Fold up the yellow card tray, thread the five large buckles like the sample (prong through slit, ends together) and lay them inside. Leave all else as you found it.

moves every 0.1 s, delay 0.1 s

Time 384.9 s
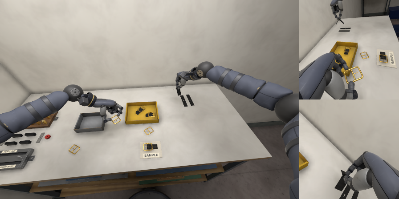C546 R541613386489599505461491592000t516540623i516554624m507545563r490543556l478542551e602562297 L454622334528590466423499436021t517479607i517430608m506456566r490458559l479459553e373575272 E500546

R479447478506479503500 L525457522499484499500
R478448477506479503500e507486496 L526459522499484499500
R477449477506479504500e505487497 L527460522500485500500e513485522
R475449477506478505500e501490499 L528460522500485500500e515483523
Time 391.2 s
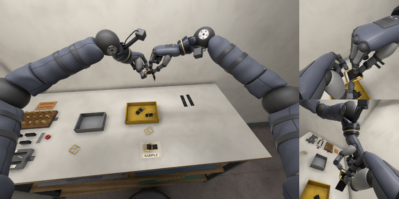C546 R501568359457590502411458516000t516540623i516554625m507545563r490543556l478542551e594560303 L494575361546589491486498401021t517479607i517430608m506456566r490458559l479459553e400553302 E500546

R501497499t500488501i499511501r500498507l501499507
R502495499t500493501i499507501m500500503r500499505
R504494499m500500502e504495498
R507492498503500500500m500500502e508493496
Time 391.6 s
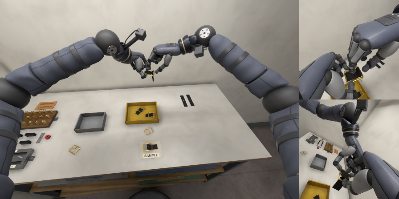C546 R501567359457590502411458516011t515529624i515565625m507544570r490540565l479540559e594559302 L494575361546589491486498401021t517479607i517430608m506456566r490458559l479459553e400553302 E500546

R514493494514502498500m499500502r500500501
R519495490524505494500m499500502
R518500487529507492500m500500502
R513505486530506492500
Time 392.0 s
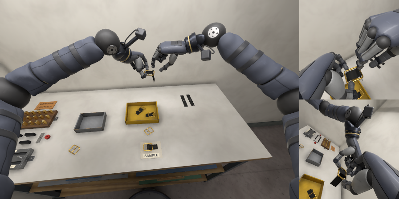C546 R507564358462590521409459511011t515528624i515566626m506544573r490540566l479540559e603556297 L494574360546588491486498401021t517479607i517430608m506456566r490458559l479459553e400553302 E500546

R507510487529506492500m500500501
R503512488528506493500
R500514488528506493500
R499515489529505492500e506525490
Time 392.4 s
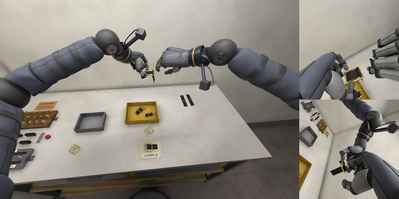C546 R511567354475575561406467503011t515528624i515566626m506544574r490540566l479540559e613556288 L494574361546588491486498401021t517479607i517430608m506456566r490458559l479459553e400553302 E500546

R499515490529506492500e498542493
R498515492529507492500e494549493
R496515493530507492500
R495516494531506492500
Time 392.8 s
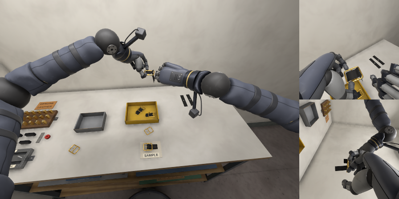C546 R511573350489545589403477500011t515528624i515566626m506544574r490540566l479540559e614571284 L494574361546589492486498401021t517479607i517430608m506456566r490458559l479459553e400553302 E500546

R494516495531506492500
R493515496531507492500
R491515499530507493500
R489514501530507493500
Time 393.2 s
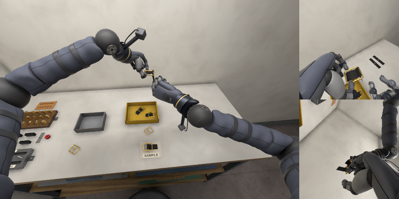C546 R509578348501503600401488501011t515528624i515566626m506544574r490540566l479540559e607593278 L494574361546589491486498401021t517479607i517430608m506456566r490458559l479459553e400553302 E500546

R488512503529507492500e472541480
R487509506528506492500e471534484
R486505508524505493500e470529488
R487502510519504495500e473520495
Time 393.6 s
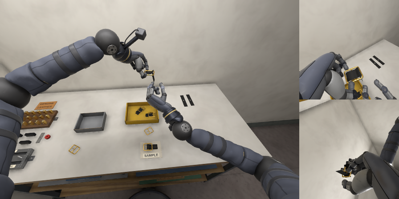C546 R504582349509461592400497508011t515528624i515566626m506544574r490540566l479540559e596612269 L494574361546589492486498401021t517479607i517430608m506456566r490458559l479459553e400553302 E500546

R491500508512502496500e483509501
R496499504505501498500e494502502
hold
R500499499501500500500
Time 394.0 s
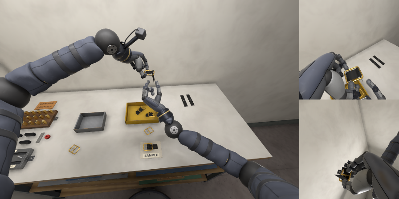C546 R501582352509444583401501512011t515528624i515566626m506544574r490540566l479540559e588617268 L494574360546589491486498401021t517479607i517430608m506456566r490458559l479459553e400553302 E500546

R500500499
hold
hold
R501498504499500499500 Lt500495498i501507498m500500501r500501500l500500501
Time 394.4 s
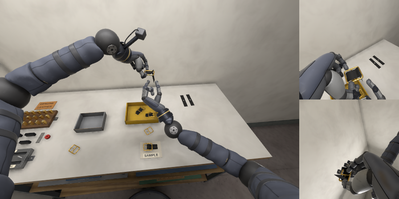C546 R500582352509444582401501512011t515528624i515566626m506544574r490540566l479540559e588617268 L494574361546589492486498401021t517479607i517430608m506456566r490458559l479459553e400553302 E500546

R503495509499500498500 Lt500492497i502510496m500500499r500500499l500499500
R503492513500500498500 Lm500499498r500499498l500499499
R502491513 Ll500499498
R500494508 Lm500499498r500499498
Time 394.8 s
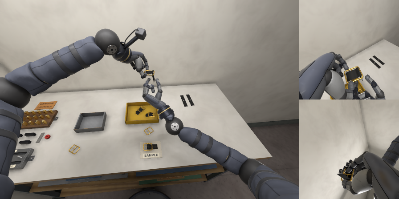C546 R501580356508444582401503512011t515528624i515566626m506544574r490540566l479540559e588616270 L494574361546589492486498401021t517479607i517430608m506456566r490458558l478459553e400553302 E500546

R500497503 Lm500500498r500500498l500500499
hold
hold
Ri500498500
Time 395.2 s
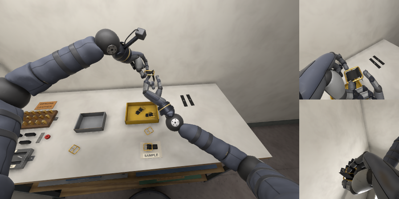C546 R501578358508444582401503512011t515528624i515566626m506544574r490540566l479540559e588615272 L494574361546589491486498401021t517479607i517430608m507455563r490457556l478458551e400553302 E500546

Rt499505500i500494500
hold
Rt500504500i501494500
Rt500504500i501494500
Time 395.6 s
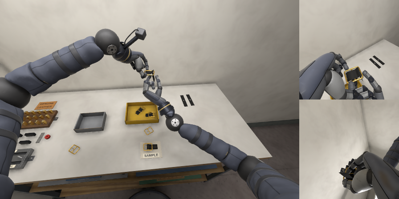C546 R501578358508444582401503512005t515532624i515561626m506544574r490540566l479540559e588615272 L494574361546589491486498401021t517479607i517430608m507455563r490457556l478458551e400553302 E500546

Rt500504500i500494500
Rt500504500i500494500
Rt500504500i501495499
Rt500504500
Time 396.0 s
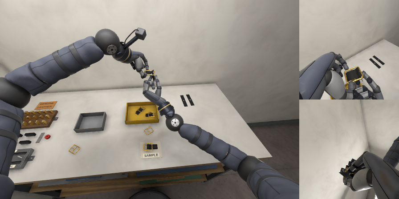C546 R501578358508444582401503512000t515536624i516555626m506544574r490540566l479540559e588615272 L494574361546589491486498401021t517479607i517430608m507455563r490457556l478458551e400553302 E500546

Rt500504500i501495499
Rt500505500
Rt500507500
Rt500508499i500495498
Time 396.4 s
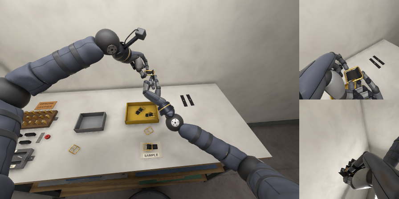C546 R501578358508444582401503512000t515538625i517553626m506544574r490540566l479540559e588615272 L494574361546589491486498401021t517479607i517430608m507455563r490457556l478458551e400553302 E500546

Rt500506499i500497499
Rt501508497i501491498m500500499r500500499l500500499
Rt501509497i502489497m500500497r500500497l500500497
R501499500499500497500
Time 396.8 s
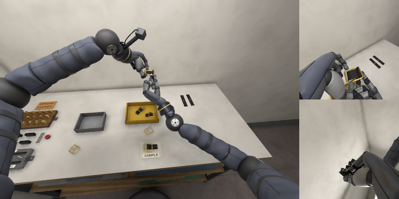C546 R501578358508444582401503512000t514540626i516554626m506544574r490540566l479540559e588615272 L494574361546589491486498401021t517479607i517430608m507455563r490457556l478458551e400553302 E500546

R502499500498500490500t501511496m500500497r500500497l501500497
R502498500498500485500m500500497r500500497
R503498500498500483500m500500497l501501498
R504498500498500482500m500500497r500501497l500501498
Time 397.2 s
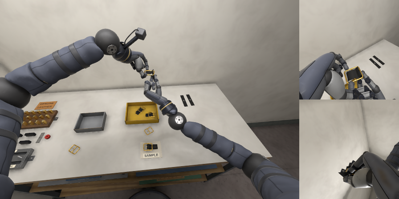C546 R502578358501445584402516512000t515539626i517552626m506544570r490540562l479540556e592611274 L494574361546589492486498401021t517479607i517430608m507455563r490457556l478458551e400553302 E500546

R503499500498500483500m500500497
R503499500498500487500l500501498
R501499500499500493500r500501499
R500500500m500501499r500501499
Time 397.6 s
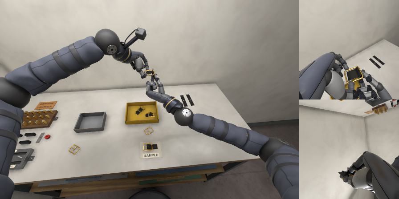C546 R502578358488448585408539511000t515539625i517552626m506544566r490541559l479541553e602596281 L494574360546589491486498401021t517479607i517430608m507455563r490457556l478458551e400553302 E500546

hold
hold
hold
R498501500501500507500
R496502500502499514500
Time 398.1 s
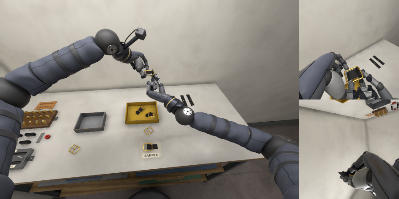C546 R502578358487449585409540511000t515539625i517552626m506545565r490542558l479541553e602595282 L494574361546589491486498401021t517479607i517430608m507455563r490457556l478458551e400553302 E500546

R496503500502500517500
R496503500502500518500e469541476
R496503500502500518500
R497503500502500515500
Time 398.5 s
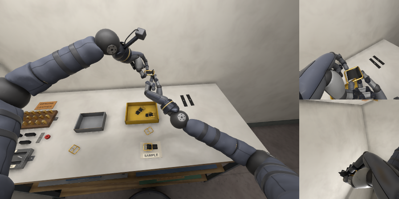C546 R501578358500445584402518511000t515539625i517552626m506545565r490542558l479541553e592611273 L494574361546589491486498401021t517479607i517430608m507455563r490457556l478458551e400553302 E500546

R498502500501500509500
hold
hold
hold
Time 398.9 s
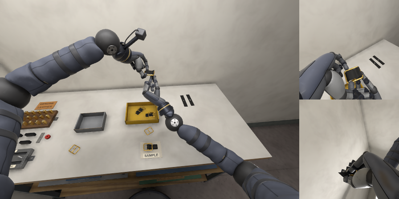C546 R501580358508445583401503511000t515539625i517552626m506545565r490542558l479541553e584619268 L494574361546589491486498401021t517479607i517430608m507455563r490457556l478458551e400553302 E500546

hold
R502498500500500492500
R503497499499500485500
R504496499498500482500
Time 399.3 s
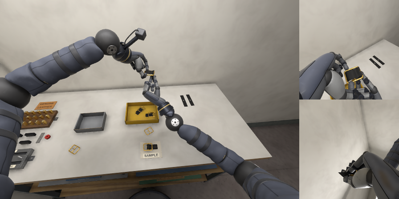C546 R501579358505444583401508511000t515539625i517552626m506545565r490542558l479541553e586618269 L494574361546588491486498401021t517479607i517430608m507455563r490457556l478458551e400553302 E500546

R505497500498500482500
R505498500498500484500
R502498500498500488500
R501498500498500490500
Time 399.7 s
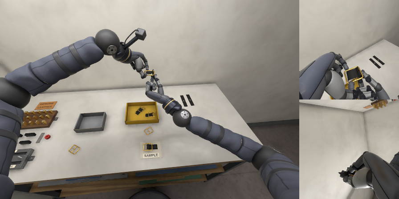C546 R502578358491447584406533511000t515539625i517552626m506545565r490542558l479541553e598603278 L494574360546589491486498401021t517479607i517430608m507455563r490457556l478458551e400553302 E500546

R502498499498500490500
R503498499498500489500
R502498500499500489500
R502498501499500490500
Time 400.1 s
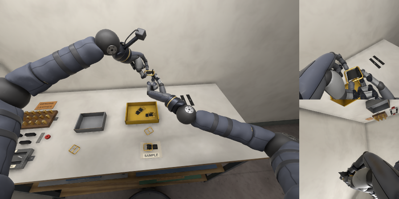C546 R503577358483451585412547510000t515539625i517552626m506545565r490542558l479541553e604591283 L494574361546589492486498401021t517479607i517430608m507455563r490457556l478458551e400553302 E500546

R501498500499500489500
R501497499498500486500
R502497499498500485500
R502498500498500490500
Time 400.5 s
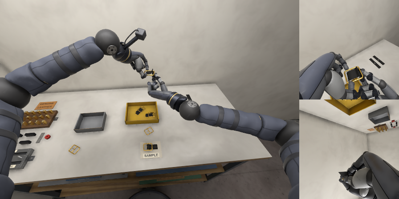C546 R503577358475456586422562509000t515539625i517552626m506545565r490542558l479541553e607578288 L494574361546589491486498401021t517479607i517430608m507455563r490457556l478458551e400553302 E500546

hold
hold
R500500500 Lt501492497
hold
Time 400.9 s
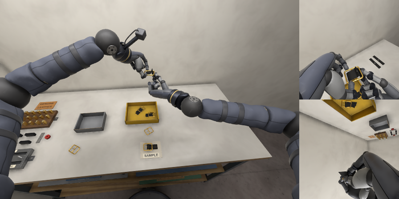C546 R503576358471460587428569508000t515539625i517552626m506545565r490542558l479541553e608572290 L494574361546589491486498401021t517479607i517430608m507455563r490457556l478458551e400553302 E500546

R500499500500500499500
R501499500499500493500
R502498499499500487500
R503497499498500484500
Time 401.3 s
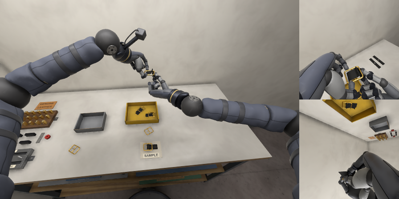C546 R503576358469462587431572508000t515539625i517552626m506545565r490542558l479541553e608569290 L494574361546589491486498401021t518479607i517430608m507455563r490457556l478458551e400553302 E500546

R503498499498500485500
R503499500499500489500
R503500500499500493500
hold
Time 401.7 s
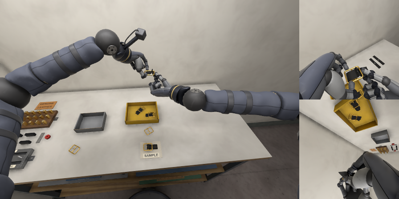C546 R504576358462470588447585506000t515539625i517552626m506545565r490542558l479541553e608557293 L494574361546589492486498401021t518479607i517430608m507455563r490457556l478458551e400553302 E500546

hold
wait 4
R499500500
hold
hold
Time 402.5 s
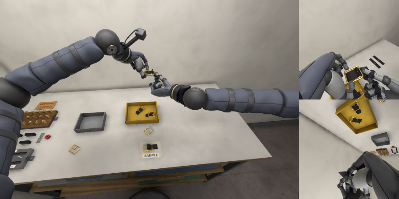C546 R505576358461472588450586506000t515539625i517552626m506545565r490542558l479541553e608555293 L494574361546589491486498401021t518479607i517430608m507455563r490457556l478458551e400553302 E500546

hold
R501500499
hold
R502501500
hold
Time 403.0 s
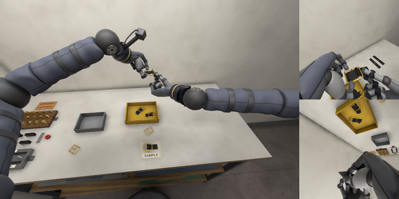C546 R505576358461472588450586506000t515539625i517552626m506545565r490542558l479541553e608555293 L494574361546589491486498401021t518479607i517430608m507455563r490457556l478458551e400553302 E500546

R501501500
hold
hold
hold
R501501500500500503500
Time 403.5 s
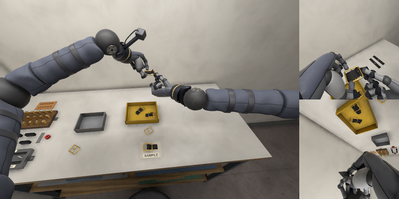C546 R505577358461472588450586506000t515539625i517552626m506545565r490542558l479541553e609555292 L494574361546589491486498401021t518479607i517430608m507455563r490457556l478458551e400553302 E500546

R502503500501500506500
R502504500501501510500
R501504501502500514500
R498504501502500517500
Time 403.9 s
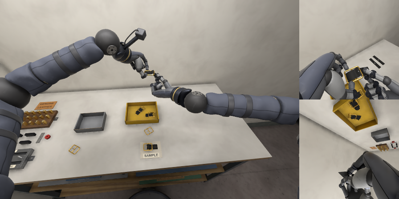C546 R506578358465467588440580507000t515539625i517552626m506545565r490542558l479541553e610561291 L494574361546589491486498401021t518479607i517430608m507455563r490457556l478458551e400553302 E500546

R497504500502500517500
R498503499502500511500
hold
hold
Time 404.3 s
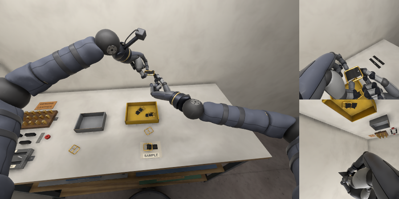C546 R505579358473458587426567509000t515539625i517552626m506545565r490542558l479541553e609576287 L494574361546589491486498401021t518479607i517430608m507455563r490457556l478458551e400553302 E500546

hold
R498500500501500505500
R497501500501500511500
R496503500501500513500
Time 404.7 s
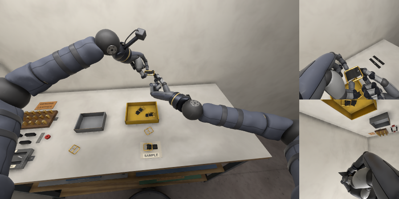C546 R505579358475456586423563509000t515539625i517552626m506545565r490542558l479541553e609578286 L494574361546589491486498401021t518479607i517430608m507455563r490457556l478458551e400553302 E500546

R496502500502500513500
R496502500502500512500
R496501499502500511500
R496501500502500511500
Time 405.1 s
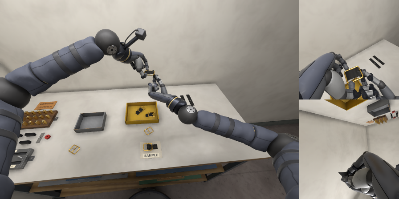C546 R504579358484451585412547510000t515539625i517552626m506545565r490542558l479541553e605591282 L494574361546589491486498401021t518479607i517430608m507455563r490457556l478458551e400553302 E500546

R495501500502500512500
R493501500502500514500e478534486
R492501500502500515500e473536483
R493501500501500511500e476529485
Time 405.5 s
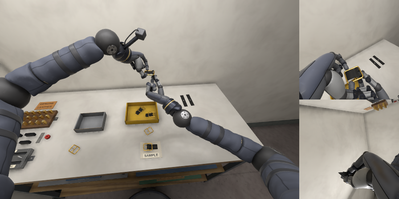C546 R502580358494446584405529511000t515539625i517552626m506545565r490542558l479541553e597605276 L494574361546589491486498401021t518479607i517430608m507455563r490457556l478458551e400553302 E500546

R494500500501500506500e483518490
hold
R500500500500500501500
hold
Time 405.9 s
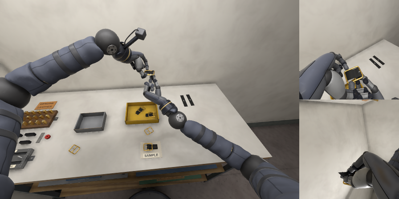C546 R500580359498445584403521511000t515539625i517552626m506545565r490542558l479541553e590613272 L494574361546589492486498401021t518479607i517430608m507455563r490457556l478458551e400553302 E500546

hold
R495498500501500506500
R492497500502500511500
R491497500502500512500
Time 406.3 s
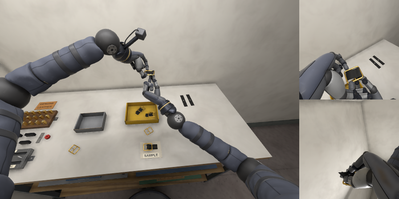C546 R499579358502445583402514511000t515539625i517552626m506545565r490542558l479541553e587616271 L494574360546589491486498401021t518479607i517430608m507455563r490457556l478458551e400553302 E500546

R492496500501500510500
R493497501501500509500
R494497501501500508500e482506498
R496498501501500505500e489504499
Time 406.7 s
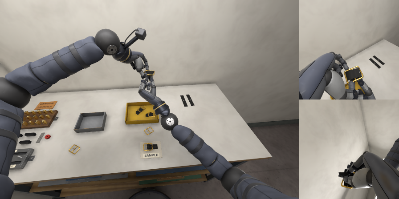C546 R496578359510444582401500511000t514539625i517552626m506545565r490542558l479541553e574624265 L494574361546589491486498401021t518479607i517430608m507455563r490457556l478458551e400553302 E500546

Re496501500
hold
hold
hold
hold
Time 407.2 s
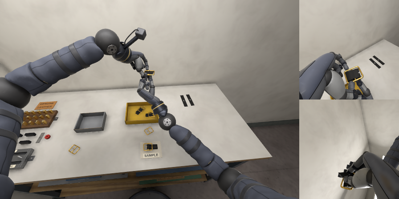C546 R496578359511444582401496511000t514539625i517552626m506545565r490542558l479541553e571625265 L494574361546589492486498401021t518479607i517430608m507455563r490457556l478458551e400553302 E500546

hold
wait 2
R502500499499496499500
R503500499499492497500
R504499500500490495500
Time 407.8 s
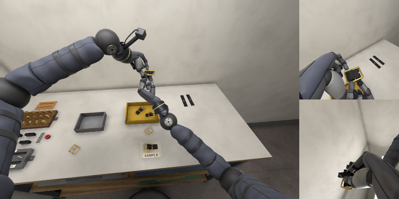C546 R496578359508445583400498508000t514539625i517552626m506545565r490542558l479541553e573624265 L494574361546588491486498401021t518479607i517430608m507455563r490457556l478458551e400553302 E500546

R503499501500490495500
R502500501500493497500
hold
hold
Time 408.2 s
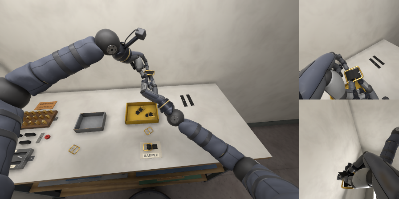C546 R496578359495444583400503496000t514539625i517552626m506545565r490542558l479541553e585616271 L494574360546589491486498401021t518479607i517430608m507455563r490457556l478458551e400553302 E500546

R499499499
hold
Lt499492497
R501500501500498500500
